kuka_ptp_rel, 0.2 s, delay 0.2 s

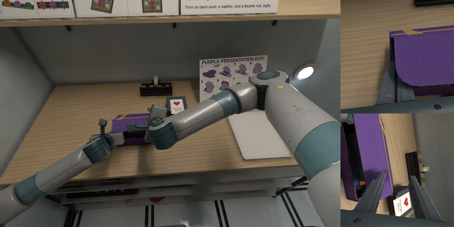R joints 76 15 -106 122 14 -89 37, 590 55 1034, 77 22 -60, 63 -29 72, 47. L joints 23 41 -54 118 -2 -70 68, 617 231 901, 76 1 -65, 5 -100 4, 2. Torso joints 854. Base. Camera 133 -4 1576, 65 -5 -76, -7 -100 0

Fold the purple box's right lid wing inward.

R: PTP_REL {A1 -1.75, A2 -0.70, A3 -1.50, A4 -2.06, A5 -1.98, A6 1.24, A7 -0.63}
L: PTP_REL {A1 0.04, A2 -0.07, A3 -0.03, A4 0.01, A5 -0.02, A6 -0.10, A7 -0.03}
L: GRIP(0.0)
